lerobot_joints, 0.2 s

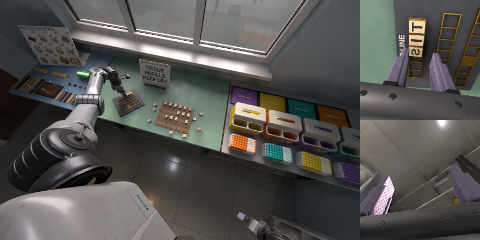R joints 8 71 -40 118 -71 -31 121, 280 -369 887, 0 0 -100, 0 100 0, 94. L joints 16 49 42 29 -58 -65 158, 299 769 864, 0 1 -100, -33 -94 -1, 36. Torso joints 543. Base. Head 45 66. Camera 202 42 1653, 29 29 -91, 71 -71 0
{"right_j1.pos": 8.3, "right_j2.pos": 70.8, "right_j3.pos": -40.3, "right_j4.pos": 117.9, "right_j5.pos": -70.6, "right_j6.pos": -31.3, "right_j7.pos": 120.7, "right_grip.pos": 100, "left_j1.pos": 15.8, "left_j2.pos": 49.3, "left_j3.pos": 41.7, "left_j4.pos": 28.9, "left_j5.pos": -58.0, "left_j6.pos": -64.9, "left_j7.pos": 157.8, "left_grip.pos": 38, "t1.pos": 542.9, "forward.pos": 0.0, "left.pos": 0.0, "turn_left.pos": 0.0, "pan.pos": 45.0, "tilt.pos": 66.0}

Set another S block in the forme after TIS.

{"right_j1.pos": 8.3, "right_j2.pos": 70.8, "right_j3.pos": -40.3, "right_j4.pos": 117.9, "right_j5.pos": -70.6, "right_j6.pos": -31.3, "right_j7.pos": 120.7, "right_grip.pos": 100, "left_j1.pos": 12.5, "left_j2.pos": 48.4, "left_j3.pos": 40.9, "left_j4.pos": 34.1, "left_j5.pos": -66.8, "left_j6.pos": -63.3, "left_j7.pos": 152.2, "left_grip.pos": 38, "t1.pos": 542.6, "forward.pos": 0.0, "left.pos": -0.1, "turn_left.pos": 0.0, "pan.pos": 44.9, "tilt.pos": 66.0}
